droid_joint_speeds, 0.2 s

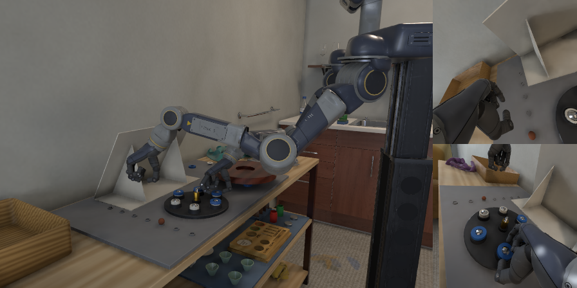R joints 19 36 -69 78 32 -50 32, 507 65 40, -13 32 -94, 93 37 0, 25, tips 16 19 107, 17 74 108, 6 43 72, -9 40 63, -22 39 57. L joints 27 55 -38 56 27 -67 6, 687 283 138, -2 0 -100, -100 -2 2, 9, tips 18 -30 106, 18 -64 108, 6 -43 74, -10 -41 66, -22 -39 59. Torso joints 650. Base. Camera 269 1132 455, 22 -96 -20, -97 -22 1

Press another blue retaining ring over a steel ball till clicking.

[0.01, 0.05, 0.04, 0.12, 0.01, -0.14, 0.04, 0.79, 0.000, 0.019, -0.001, 0.000, -0.031, 0.000, 0.000, 0.000, 0.008, 0.000, 0.001, 0.014, -0.001, 0.001, 0.009, 0.00, 0.00, 0.00, 0.00, 0.00, 0.00, 0.00, 0.91, 0.000, 0.000, 0.000, 0.000, 0.000, 0.000, 0.000, 0.000, 0.000, 0.000, 0.000, 0.000, 0.000, 0.000, 0.000, 0.000, 0.000, 0.000, 0.00]
